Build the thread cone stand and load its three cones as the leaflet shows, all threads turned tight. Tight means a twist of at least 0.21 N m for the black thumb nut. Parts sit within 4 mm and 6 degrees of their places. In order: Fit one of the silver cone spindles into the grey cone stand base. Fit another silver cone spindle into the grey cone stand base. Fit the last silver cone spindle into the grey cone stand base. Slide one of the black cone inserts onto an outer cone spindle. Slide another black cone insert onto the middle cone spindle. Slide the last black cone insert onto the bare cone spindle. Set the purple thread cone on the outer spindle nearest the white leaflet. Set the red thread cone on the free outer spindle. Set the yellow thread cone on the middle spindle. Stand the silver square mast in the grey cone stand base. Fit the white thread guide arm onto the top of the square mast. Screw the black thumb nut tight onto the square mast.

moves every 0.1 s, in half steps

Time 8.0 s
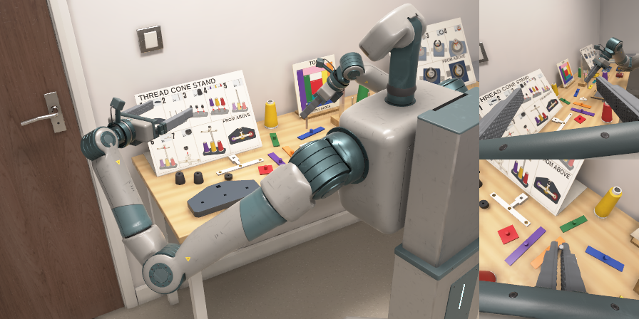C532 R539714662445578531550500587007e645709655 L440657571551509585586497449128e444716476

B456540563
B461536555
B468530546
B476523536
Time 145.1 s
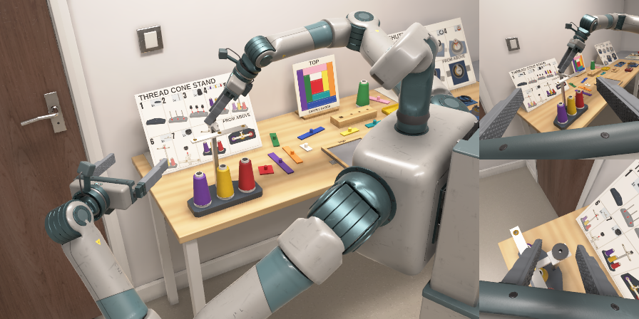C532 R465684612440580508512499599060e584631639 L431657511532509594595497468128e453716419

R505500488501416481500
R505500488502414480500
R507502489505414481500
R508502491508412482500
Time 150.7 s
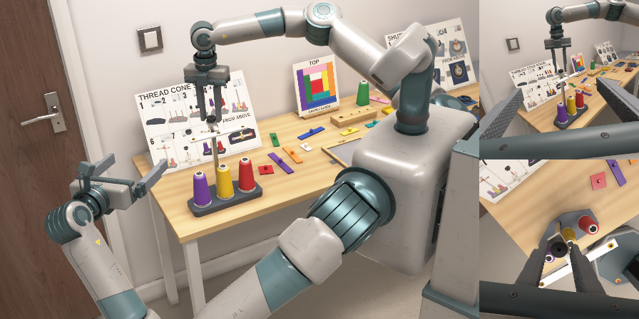C532 R466686613500600500595500467039e552615614 L431657511532509594595497468128e453716418

hold
hold
hold
R503498501500470500500
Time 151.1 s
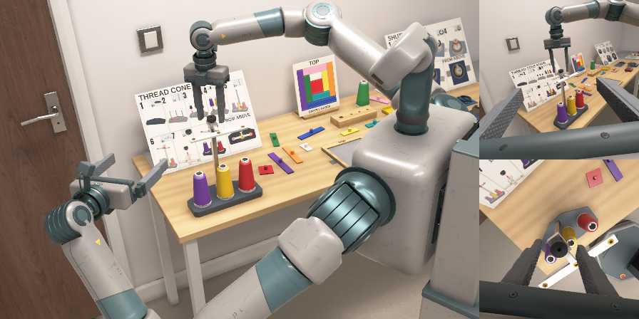C532 R466686613501600500592499460060e552615614 L431657511532509594595497468128e453716419

R503498501500424500500
R503498501500380500500
R504500500500356500500
R504500500498344501500
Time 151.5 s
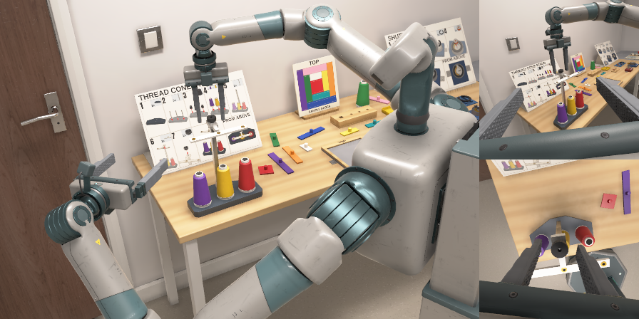C532 R466686613501600500598499518060e551618615 L431657511532509594595497468128e453716418

R504498500498340501500
R503498501498340501500e495526507
R503498501500340500500
R503498501500340500500
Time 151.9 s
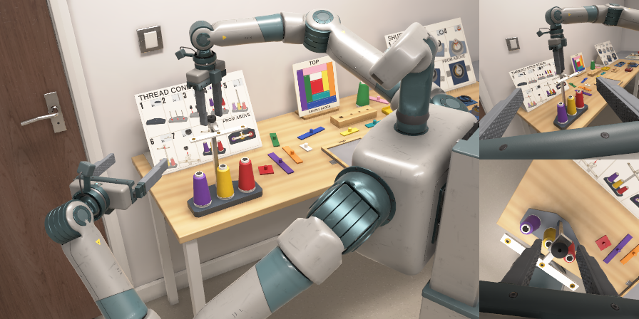C532 R466686613501600500551500586060e551622617 L431657511532509594595497468128e453716418

R503498501500338500500
R504498502500338500500
R505498501498338501500
R504500500498338501500
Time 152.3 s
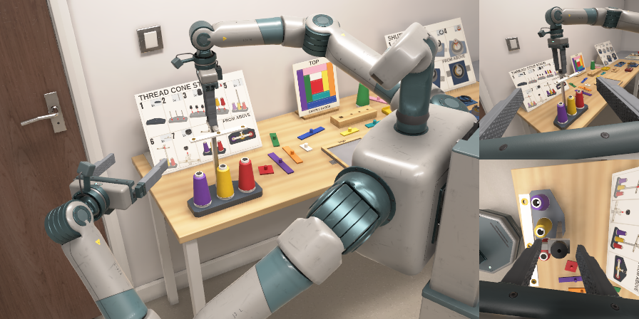C532 R466686613501600500469500595060e551625619 L431657511532509594595497468128e453716418

R504498500500338500500
R502498499500340500500e493518500
R502498499500340500500
R503498498500340500500
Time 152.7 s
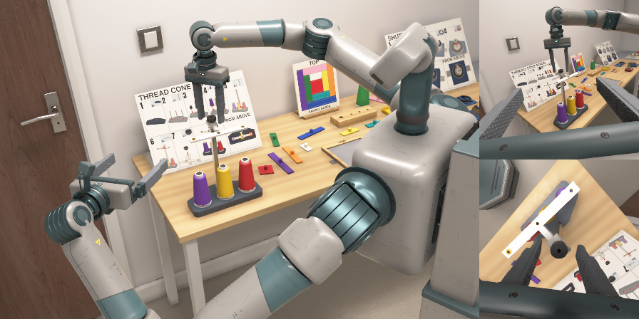C532 R466686613500600500408500539060e551628620 L431657511532509594595497468128e453716418

R504498500500338500500
R504500500500338500500
R503498501500338500500
R503500501500340500500
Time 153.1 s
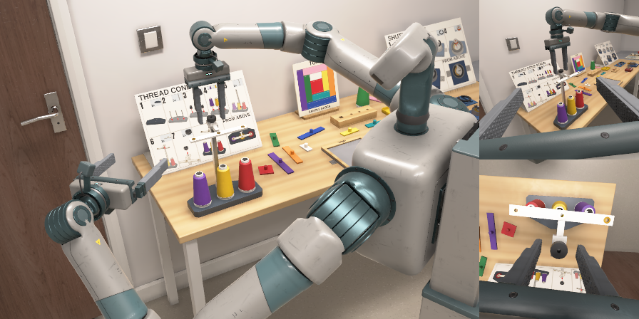C532 R466686613500600500410500456060e551631620 L431657511532509594595497468128e453716418

R503498501500368500500
R504498500500414500500
hold
R504498500
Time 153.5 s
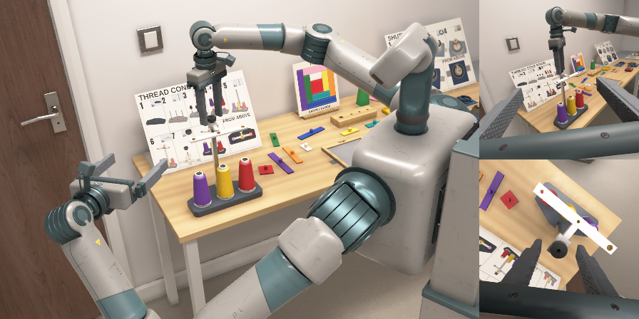C532 R466686613500600500440500420060e550632621 L431657511532509594595497468128e453716418

hold
hold
R503498501500500500460
R503498501500500500460
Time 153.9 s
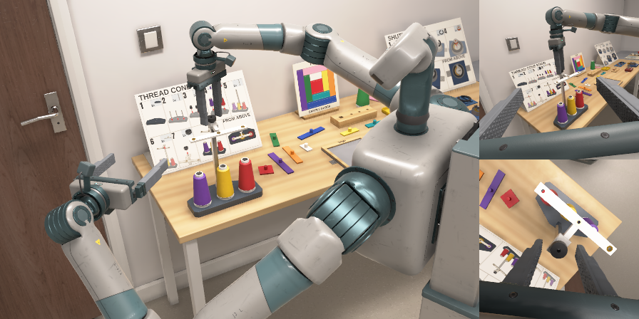C532 R466686613500600500441500419043e550632621 L431657511532509594595497468128e453716418

R503498501500500500460
R503498498500500500472
hold
R503498498500530500500e498484492
R504498500500576500500
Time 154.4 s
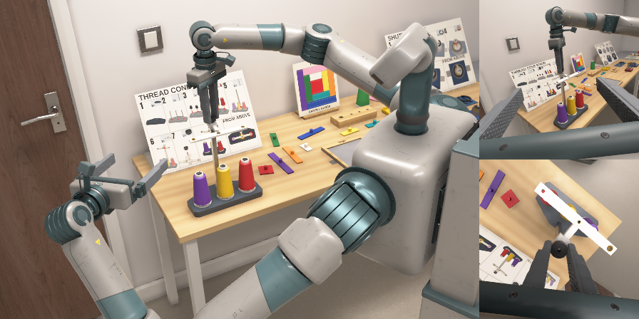C532 R466686613500600500439500421028e550632620 L431657511532509594595497468128e453716418

R503498501500620500500
R503498501500646500500
R503500501500656500500
R504500500500660500500e497482490
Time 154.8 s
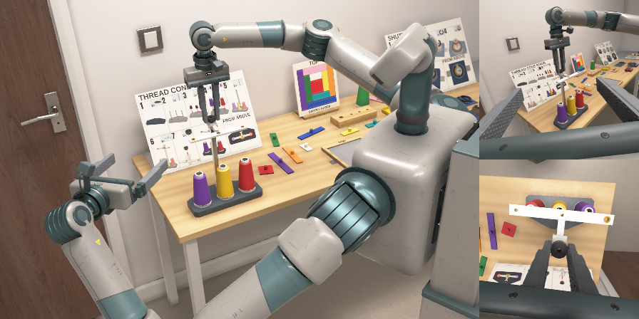C532 R466686613500600500406500466028e551629620 L431657511532509594595497468128e453716419

R504500500500660500500
R504500500500660500500
R504500500500660500500
R504500500499662498500
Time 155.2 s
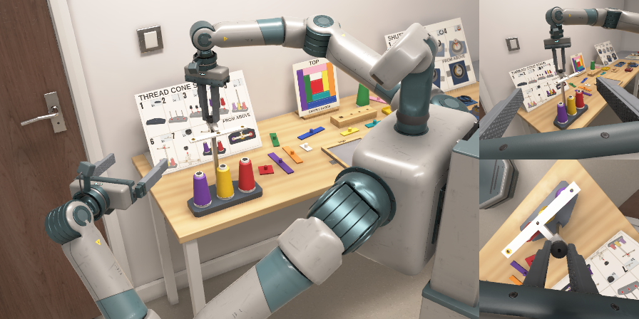C532 R466686613500600500412499548028e552626619 L431657511532509594595497468128e453716419

R504500500499662498500
R504500500497662499500e492480486
R504500500498662501500
R504500500498662501500
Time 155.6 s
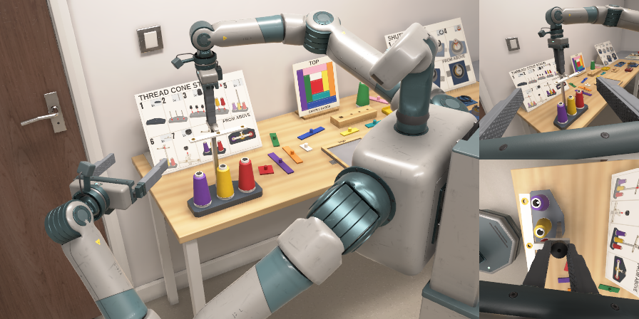C532 R466686613500600500489500599028e552622618 L431657511532509594595497468128e453716419

R504500500498662501500
R503500501498662501500
R503500501498662501500
R503500501500662500500
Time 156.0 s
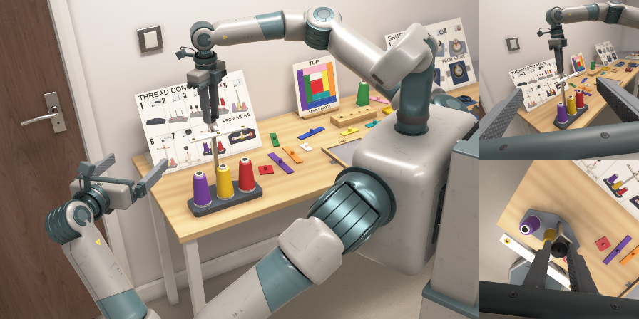C532 R466686613500600500568500573028e552619616 L431657511532509594595497468128e453716419

R504500500500662500500e492478482
R504500500500662500500
R504500500500664500500
R504500500500632500500
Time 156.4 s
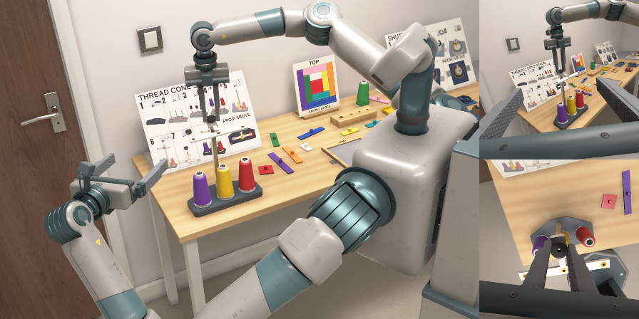C532 R466686613500600500600500507028e552614614 L431657511532509594595497468128e453716419

R504500500500584500533
hold
R503498501
hold
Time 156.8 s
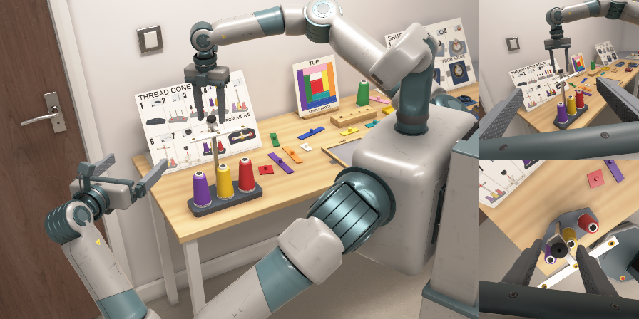C532 R466687613500600500592500461061e552613613 L431657511532509594595497468128e453716419

hold
R504498500498466501500
R504498500498416501500
R504498500499372498500e493526508
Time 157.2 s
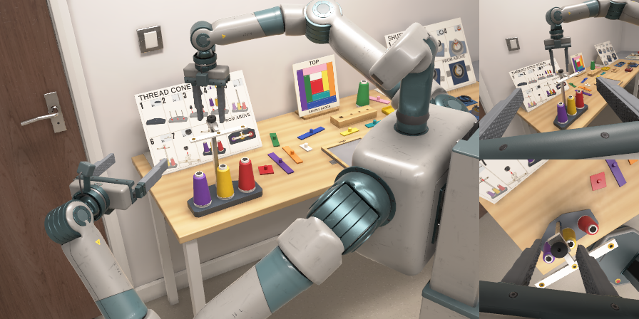C532 R466686613500600500596500474061e552614613 L431657511532509594595497468128e453716419

R503498501500350500500
R503498501500342500500
R502498499500340500500
R504500500500340500500
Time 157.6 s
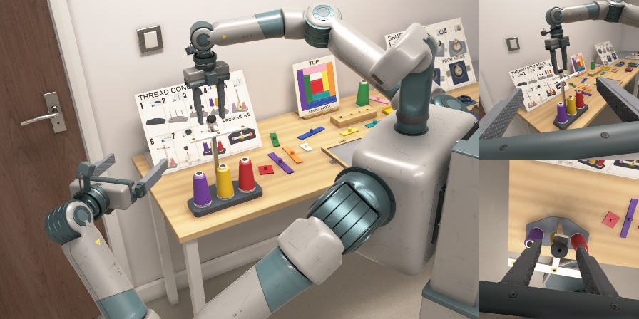C532 R466686613500600500586500552061e552618615 L431657511532509594595497468128e453716418

R503498501500338500500
R504498500500338500500
R503498501500338500500e491524505
R504498500500340500500
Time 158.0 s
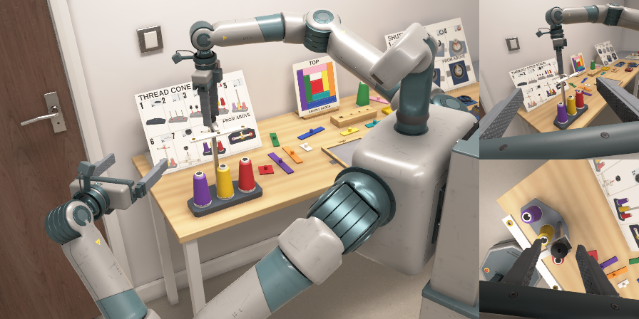C532 R466686613500600500517500599061e552622617 L431657511532509594595497468128e453716418

R503500501500340500500
R503498498500340500500
R503498501500338500500
R504498500499338498500
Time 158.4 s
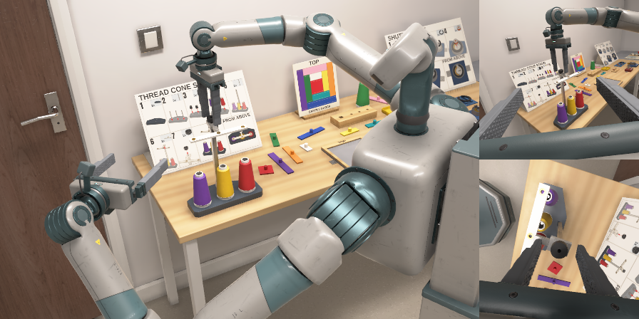C532 R466686613500600500437500578061e552625619 L431657511532509594595497468128e453716418

R503498501499338498500
R504498500499338498500e490518499
R502500499500338500500
R503500498500340500500
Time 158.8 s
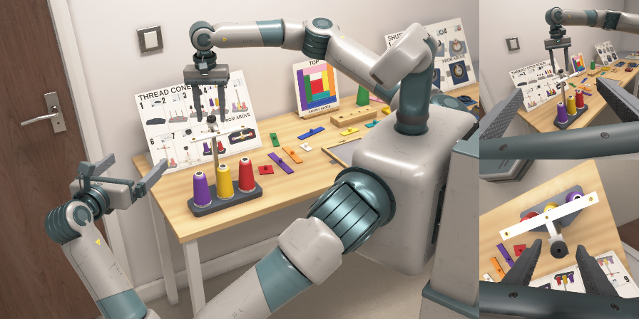C532 R466686613501600500401501514061e551628619 L431657511532509594595497468128e453716418

R504498500500340500500
R503498501500342500500
R503498501500376500500
R503498501500424500500
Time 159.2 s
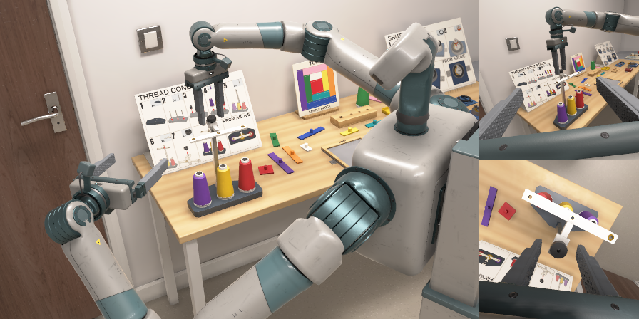C532 R466686613500600500429500429061e551631620 L431657511532509594595497468128e453716418

hold
R504498500500488500500
hold
hold
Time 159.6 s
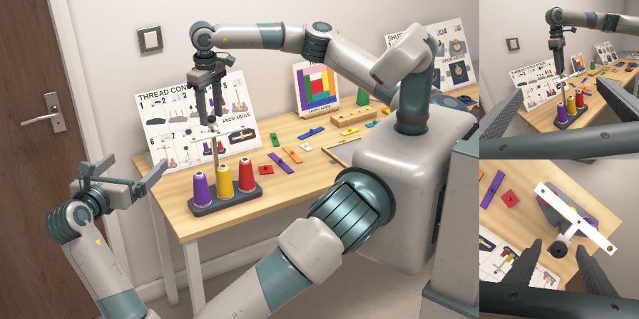C532 R466686613500600500441500420061e551631620 L431657511532509594595497468128e453716418

hold
R503498501500500500460
R502498499500500500460
R502498499500500500460
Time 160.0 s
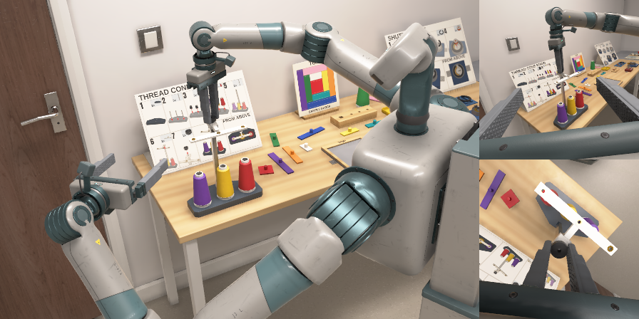C532 R466686613500600500441500419028e550631620 L431657511532509594595497468128e453716418

R503498498500500500490
R504498500500502500490
R504498500500538500490e498474489
R504498500500584500500
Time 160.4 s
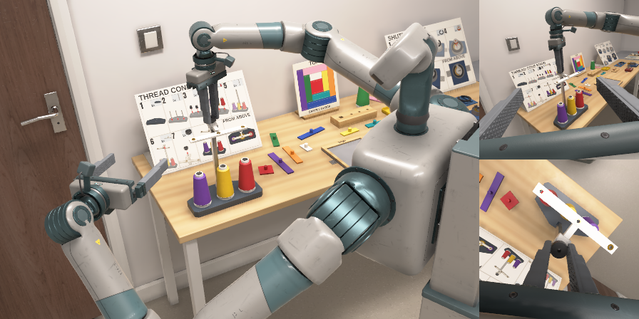C532 R466686613501600500434501425027e550630620 L431657511532509594595497468128e453716418

R504498500500626500500
R504498500500648500500
R503498501500658500500e500480488
R503498501500660500500
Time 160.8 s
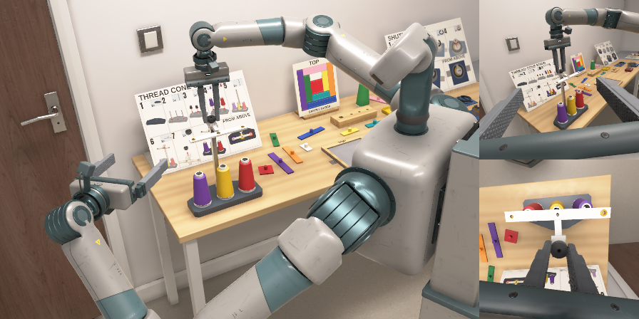C532 R466686613500600500400500490027e551626619 L431657511532509594595497468128e453716418

R504498500500662500500
R504498500500662500500
R504498500500660500500
R504498500500656500500
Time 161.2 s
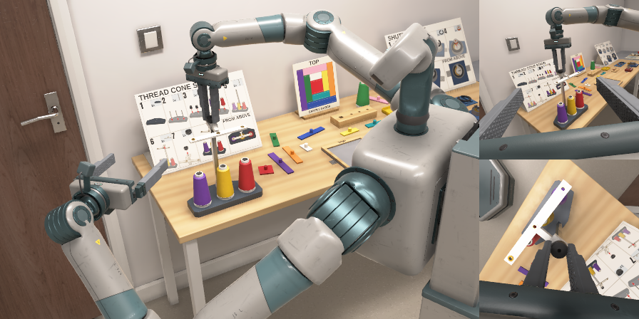C532 R466686613500600500427500569027e552622618 L431657511532509594595497468128e453716419

R504498500500652500500
R504498500499654498500
R504498500499656498500
R504498500497660499500
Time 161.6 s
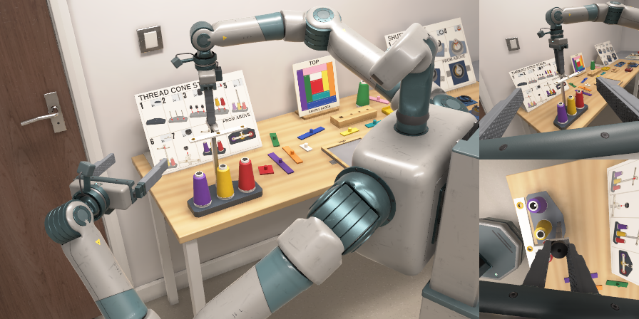C532 R466687613500600500500500600027e552620616 L431657511532509594595497468128e453716419

R504498500498662501500
R506498499500664500500
R505498497500666500500e493474479
R503498498500668500500
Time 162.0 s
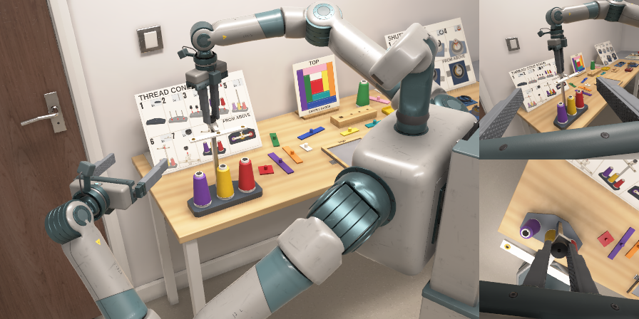C532 R466687613500600500576500565027e552616615 L431657511532509594595497468128e453716419

R503498498498668501500
R503498501500668500500
R503498501498664501500e490474474
R503498501500626500500
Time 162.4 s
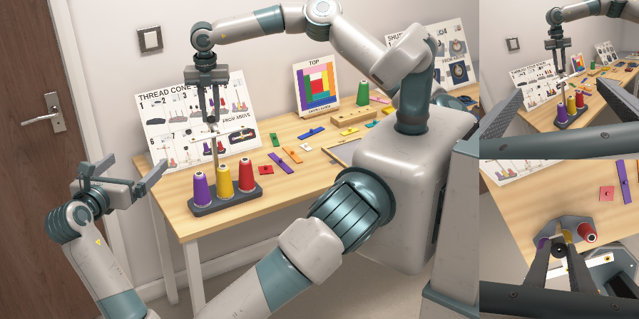C532 R466687613500600500598500483027e552611611 L431657511532509594595497468128e453716418

R504498500500576500533
hold
hold
R505498501499504498500
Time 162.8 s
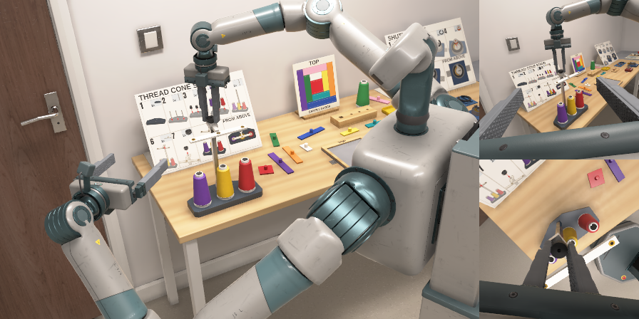C532 R466687613500600500592500461027e552609610 L431657511532509594595497468128e453716419

hold
hold
hold
hold
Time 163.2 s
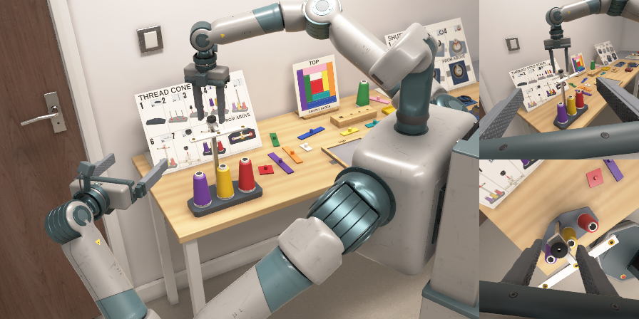C532 R466687613500600500592500460060e551609610 L431657511532509594595497468128e453716419

R502500499500494500500
R503498501500454500500
R503498501500406500500
R504498500500364500500
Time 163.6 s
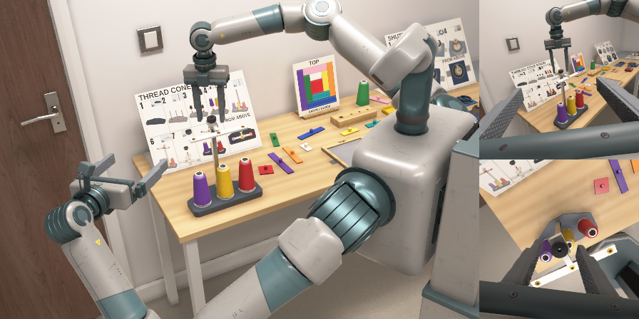C532 R466686613501600500599499486060e551610610 L431657511532509594595497468128e453716418

R504500500500344500500
R504500500500336500500
R503498501498332501500
R503498501498334501500e495532515
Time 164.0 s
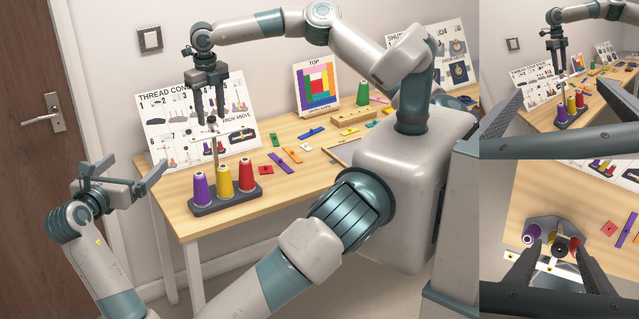C532 R466687613500600500575500566060e552615614 L431657511532509594595497468128e453716418

R503498501498336501500
R504498500500338500500
R503498498500338500500
R503498498500338500500
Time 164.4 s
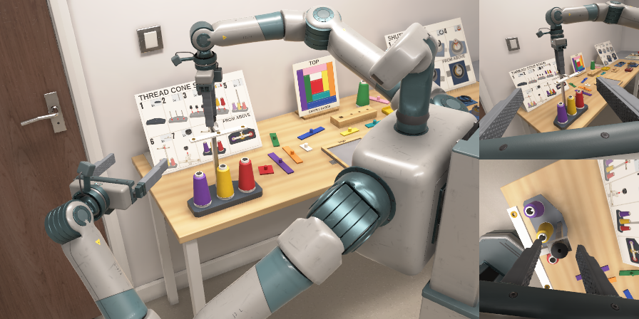C532 R466686613500600500509500600060e552619616 L431657511532509594595497468128e453716418

R503500501500338500500
R503498501500338500500
R504498500500338500500e491524505
R503498501500340500500
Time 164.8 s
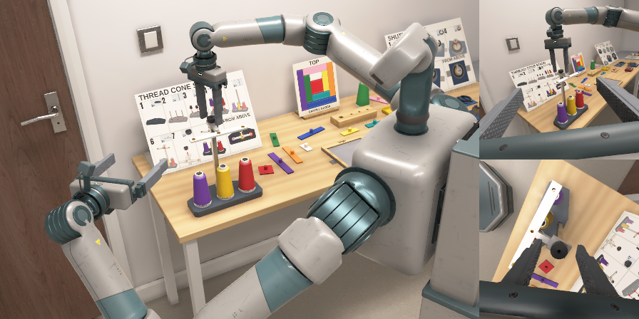C532 R466687613500600500423500564060e552623618 L431657511532509594595497468128e453716418

R504498500500340500500
R504500500500340500500
R503500501500338500500
R503498501500338500500e491520501
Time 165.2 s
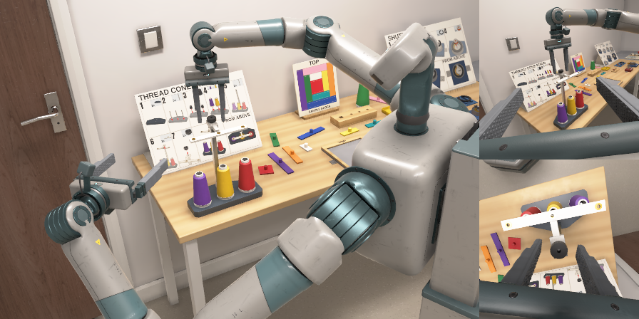C532 R466687613500600500401500485060e552627619 L431657511532509594595497468128e453716418

R503498501500338500500
R504498500500352500500
R504498500500396500500
hold
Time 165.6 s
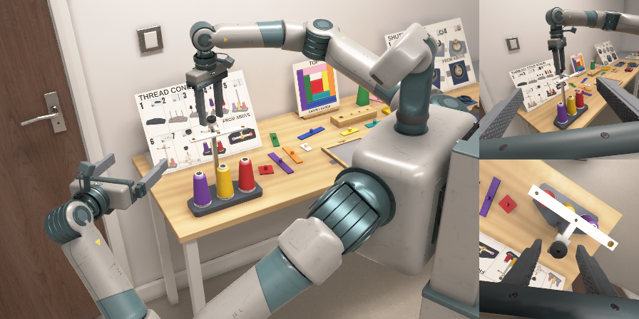C532 R466687613500600500436500423060e551629620 L431657511532509594595497468128e453716418

R503498501500476500500
hold
hold
hold
hold
